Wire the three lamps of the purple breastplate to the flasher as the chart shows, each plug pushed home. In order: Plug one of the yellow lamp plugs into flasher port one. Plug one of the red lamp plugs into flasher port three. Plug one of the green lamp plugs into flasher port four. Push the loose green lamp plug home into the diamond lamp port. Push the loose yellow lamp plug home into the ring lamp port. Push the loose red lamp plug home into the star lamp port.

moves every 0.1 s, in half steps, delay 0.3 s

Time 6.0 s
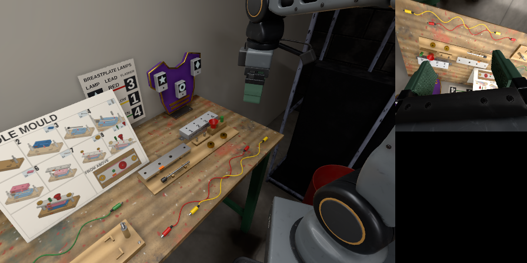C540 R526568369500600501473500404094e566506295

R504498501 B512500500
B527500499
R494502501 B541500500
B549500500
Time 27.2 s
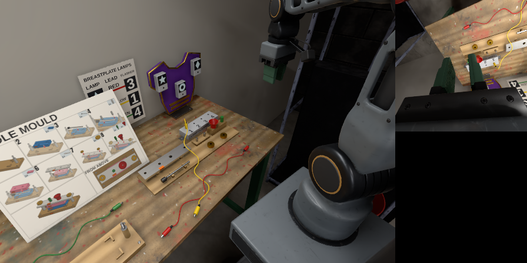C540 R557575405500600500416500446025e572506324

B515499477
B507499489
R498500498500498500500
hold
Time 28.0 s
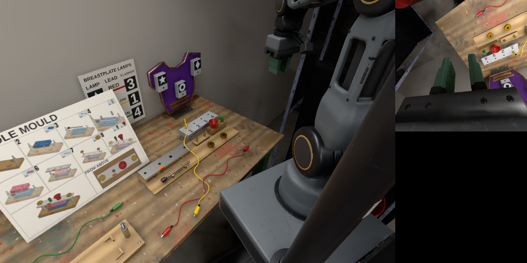C540 R563575416500600500411500455025e569506334

R479516479494506501500
R466524465490510501500
R456530454488514502500
R443540440481518504500
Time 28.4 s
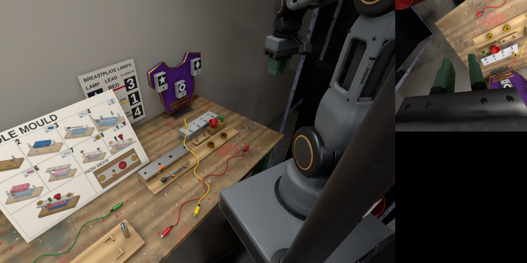C540 R561577414500600498410499457025e569506333

R433548430477522503500
R425550423477522503500
R424550421477522505526
R422550421477524505500
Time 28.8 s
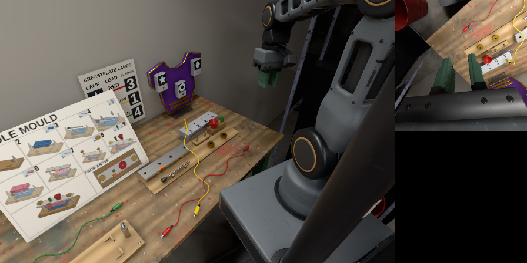C540 R549585401497599486405493470025e569506332

R422552421477524505500
R422552421477522505500
R422550421477522505500
R422548421477522503500
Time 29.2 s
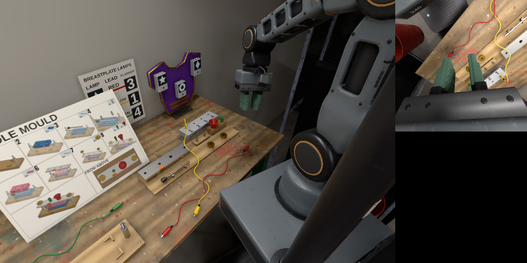C540 R533596385491595471402487488034e568506333

R422550421477524503500
R422550423477524505500
R423550425477524507500
R423550425475524505500
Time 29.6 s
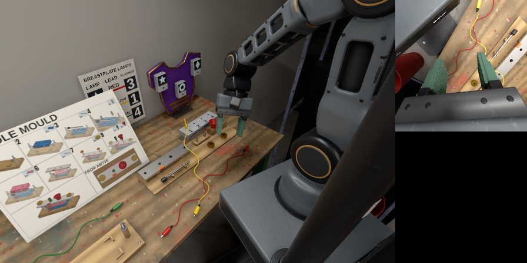C540 R514608365482588456402484509051e563507339

R423550425475526505500
R423550427475528505500
R427550430475528507500
R428550432473530506500
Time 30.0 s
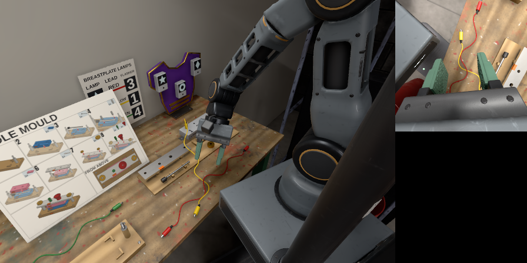C540 R499618351472580446405485526051e551510346

R432550438471530506500
R442546450471530506500
R455540462473530506500
R467530473475526505500
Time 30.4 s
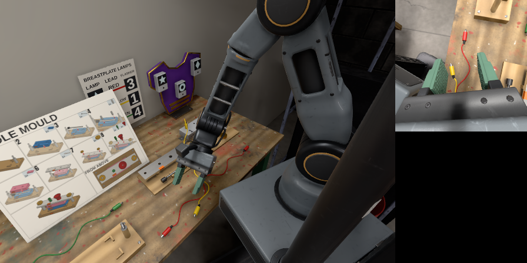C540 R484629336458567439413490548051e533517351

R478524483479522505500
R487518492485516504500
R494512497490512503500
R498506500
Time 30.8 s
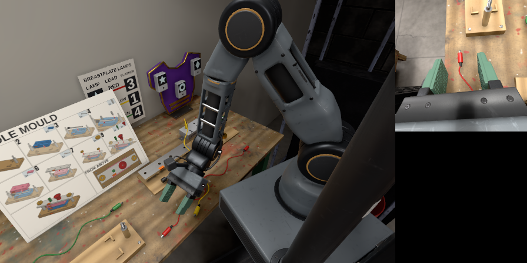C540 R476636329443553437425498566051e521527354

hold
hold
R499506494500498500477
R496514487500496500500
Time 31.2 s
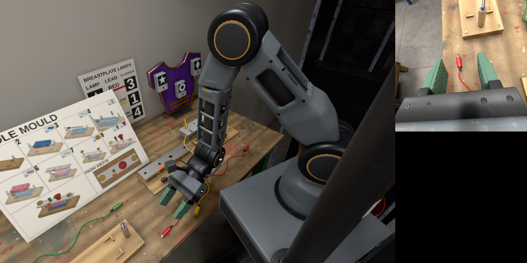C540 R475638329440550437428500569051e518529355

R492524481500496500500
R489528476500494500500
R491532477500494500500
R492534481500496500500
R498530488
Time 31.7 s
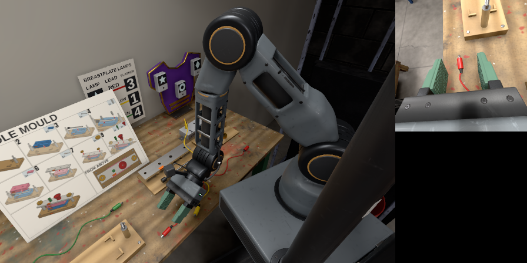C540 R474641326442550436426500567044e513533353

R499524494
R500516500
R500510500
R500504500
